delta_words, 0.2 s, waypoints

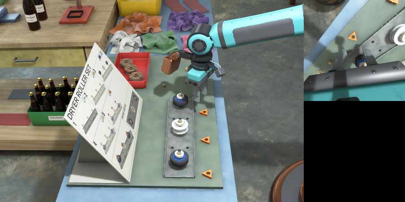R 123 790 1067, -1 100 0, -57 0 -82, 43. Camera 882, -4 60 80, 100 7 0

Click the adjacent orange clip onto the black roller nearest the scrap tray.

R right 16 down 46 near 7 tipaway 0
